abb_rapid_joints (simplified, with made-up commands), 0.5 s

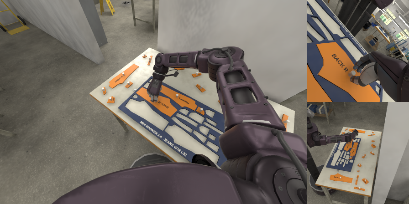R joints 87 25 -115 70 135 -77 -115, 459 -74 838, -2 2 -100, -84 55 2, 19, tips 13 22 105, 21 53 105, 5 54 106, -8 34 53, -17 32 48. Torso joints 640. Base. Camera 120 -12 1346, 53 -7 -85, -14 -99 0
MoveAbsJ [87.1,24.5,-114.8,70.5,135.1,-76.9,-114.9], v10, fine, tool0;
g_MoveTo 18.8;
Set_thumb [13.0,22.2,104.9];
Set_index [20.6,53.1,105.3];
Set_middle [5.5,53.9,105.9];
Set_ring [-7.9,33.6,52.6];
Set_little [-17.3,31.8,48.0];
Set_torso [639.6];
Set_base [0.0,0.0,0.0];

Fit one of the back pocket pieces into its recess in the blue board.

MoveAbsJ [92.1,18.1,-115.1,77.0,137.8,-51.0,-76.6], v300, fine, tool0;
g_MoveTo 23.0;
Set_thumb [12.6,21.8,104.5];
Set_index [19.6,57.3,105.3];
Set_middle [5.4,57.5,104.9];
Set_ring [-8.0,33.6,54.5];
Set_little [-17.5,32.8,49.8];
Set_base [0.0,0.2,0.0];
